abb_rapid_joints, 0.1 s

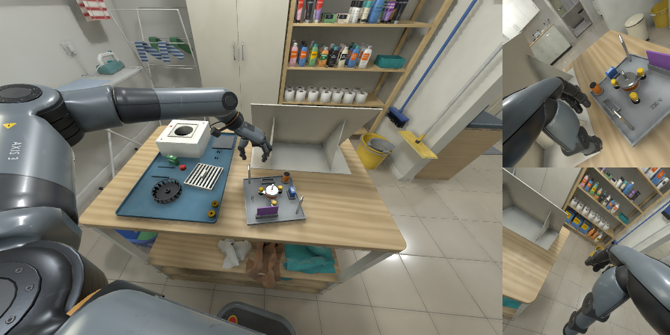R joints 6 81 52 103 -94 111 -172, 380 -419 372, 1 0 -100, 100 0 1, 96, tips 17 -13 122, 29 106 123, 6 107 125, -18 107 121. L joints 86 71 -84 102 125 -48 -43, 577 126 103, 1 -3 -100, -19 98 -3, 55, tips 17 -11 124, 27 -82 125, 6 -82 125, -13 -40 67. Torso joints 595. Base. Head 15 45. Camera 129 20 512, 68 18 -71, 25 -97 0
T_ROB_R: MoveAbsJ [6.4,81.0,51.9,103.5,-94.0,111.4,-172.2], vmax, fine, tool0;
T_ROB_R: g_MoveTo 96.0;
T_ROB_R: Set_thumb [16.9,-12.7,121.9];
T_ROB_R: Set_index [29.1,106.0,123.5];
T_ROB_R: Set_middle [5.6,107.0,124.6];
T_ROB_R: Set_ring [-18.0,106.8,121.1];
T_ROB_L: MoveAbsJ [86.2,71.1,-84.1,102.5,125.2,-48.5,-42.8], vmax, fine, tool0;
T_ROB_L: g_MoveTo 54.8;
T_ROB_L: Set_thumb [17.0,-10.8,123.8];
T_ROB_L: Set_index [26.8,-82.1,125.1];
T_ROB_L: Set_middle [5.6,-82.2,124.5];
T_ROB_L: Set_ring [-13.1,-40.4,66.8];
Set_torso [594.7];
Set_base [0.0,0.0,0.0];
Set_head [14.6,45.2];

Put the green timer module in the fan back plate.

T_ROB_R: MoveAbsJ [6.5,81.1,51.9,103.4,-94.0,111.5,-172.2], vmax, fine, tool0;
T_ROB_R: Set_thumb [16.8,-12.7,121.9];
T_ROB_R: Set_index [29.1,105.9,123.5];
T_ROB_L: MoveAbsJ [82.8,73.4,-80.5,96.4,129.4,-56.0,-53.1], vmax, fine, tool0;
T_ROB_L: g_MoveTo 55.0;
T_ROB_L: Set_thumb [17.1,-10.6,123.8];
T_ROB_L: Set_index [26.5,-82.4,125.1];
T_ROB_L: Set_middle [5.6,-82.3,124.5];
T_ROB_L: Set_ring [-13.2,-40.6,66.8];
